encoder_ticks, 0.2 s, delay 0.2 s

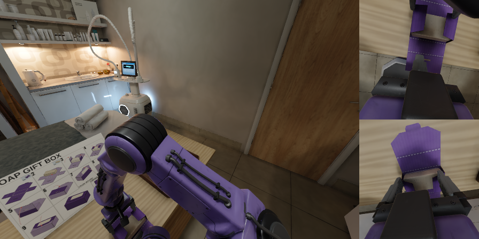R joints 132 -15 10 102 10 -34 20, 477 -124 61, 0 -2 -100, 8 -100 2, 93. L joints 79 -7 74 103 -91 -112 157, 342 -118 62, 46 4 -89, 8 -100 -1, 0. Torso joints 707. Base. Camera 109 -69 710, 57 -66 -49, -76 -65 0
3553,1878,2165,3206,2167,1665,2278,93,2952,1970,2885,3224,1009,771,3829,0,707,0,0,2048

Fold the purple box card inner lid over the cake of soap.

3551,1877,2164,3205,2167,1666,2278,93,2838,1963,2968,3132,1155,860,3668,0,708,0,0,2048
